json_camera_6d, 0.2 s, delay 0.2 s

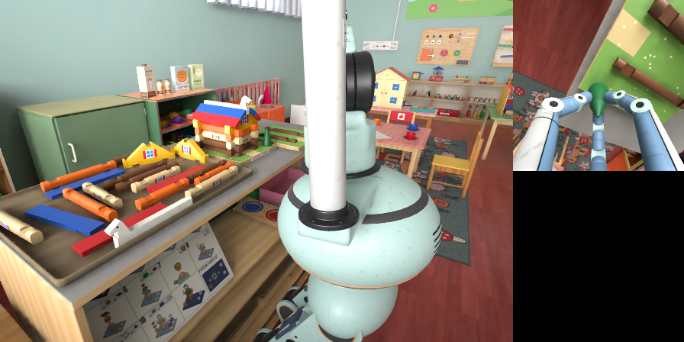R 255 -233 1274, -3 91 42, -83 -25 49, 22, tips 0 -20 147, 16 9 147, -16 9 147. Base. Camera 1197, 1 -92 -40
{"arm": {"position": [0.255, -0.233, 1.274], "rotation": [-0.552, 0.335, -0.763, -0.833, -0.253, 0.492], "gripper": 0.022, "thumb": [0.000, -0.020, 0.147], "index": [0.016, 0.009, 0.147], "middle": [-0.016, 0.009, 0.147]}, "base": [0.000, 0.000, 0.000]}

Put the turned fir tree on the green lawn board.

{"arm": {"position": [0.259, -0.222, 1.279], "rotation": [-0.552, 0.295, -0.780, -0.834, -0.203, 0.513], "gripper": 0.007, "thumb": [0.000, -0.013, 0.144], "index": [0.005, 0.003, 0.142], "middle": [-0.004, 0.004, 0.141]}, "base": [0.000, 0.000, 0.000]}
